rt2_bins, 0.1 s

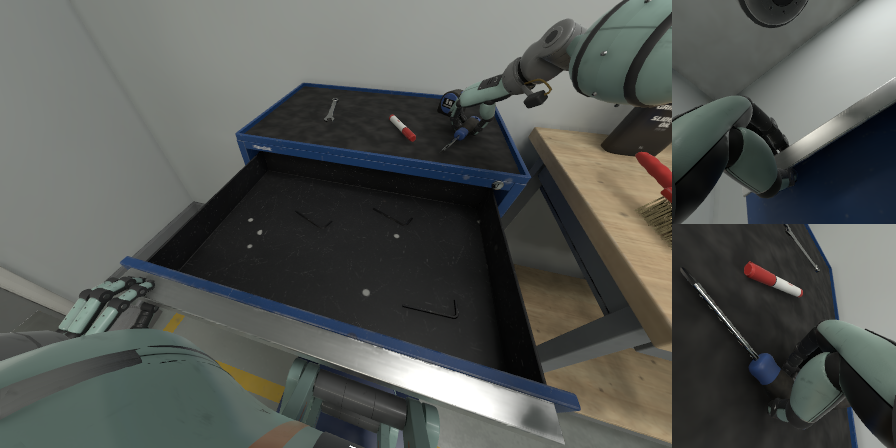R 773 -132 139, 37 -15 -92, 35 94 -1, 25, tips 15 27 124, 17 66 125, 4 66 125, -12 63 121. L 191 339 81, 100 0 4, 4 1 -100, 11, tips 15 -36 123, 21 -61 124, 3 -62 124, -13 -62 120. Camera 124 23 396, 65 20 -73, 29 -96 0

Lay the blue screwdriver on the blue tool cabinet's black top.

0 128 128 128 128 128 128 226 128 113 134 127 138 132 128 132 130 128 130 129 129 128 128 128 128 128 255 128 128 128 128 128 128 128 128 128 128 128 128
